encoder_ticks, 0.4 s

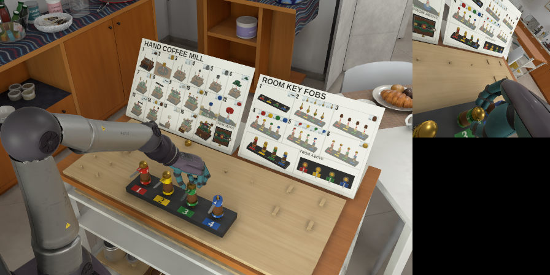R joints -27 6 -15 119 -43 35 74, 479 29 943, -1 0 -100, 86 -51 0, 30, tips 15 25 124, 24 69 125, 6 69 126, -10 40 64, -22 40 58. Torso joints 585. Base. Camera -104 -610 1783, 56 55 -61, 69 -72 -1
1739,2112,1881,3400,1561,2449,2895,30,15,25,124,24,69,125,6,69,126,-10,40,64,-22,40,58,585,0,0,2048

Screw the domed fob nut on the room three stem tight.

1740,2110,1880,3403,1559,2445,2895,19,15,30,124,24,64,125,6,63,126,-10,40,65,-21,39,60,585,0,0,2048
